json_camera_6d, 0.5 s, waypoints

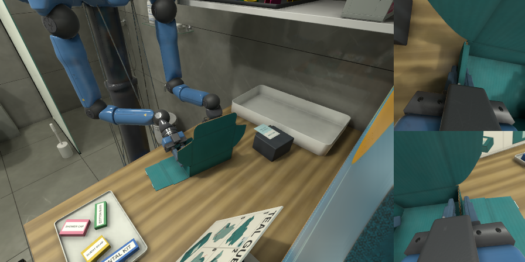R -49 125 832, 48 82 -30, -84 34 -42, 24. L 125 82 942, 27 95 17, -86 31 -40, 15. Base. Camera 668, 0 -79 -62
{"right": {"position": [-0.049, 0.125, 0.832], "rotation": [0.243, -0.456, -0.856, -0.842, 0.339, -0.419], "gripper": 0.024}, "left": {"position": [0.125, 0.082, 0.942], "rotation": [0.428, 0.039, -0.903, -0.863, 0.314, -0.395], "gripper": 0.015}, "base": [0.000, 0.000, 0.000]}

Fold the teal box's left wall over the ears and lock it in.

{"right": {"position": [-0.047, 0.118, 0.824], "rotation": [0.265, -0.408, -0.874, -0.849, 0.331, -0.412], "gripper": 0.024}, "left": {"position": [0.130, 0.099, 0.957], "rotation": [0.406, 0.049, -0.913, -0.857, 0.367, -0.361], "gripper": 0.030}, "base": [0.000, 0.000, 0.000]}
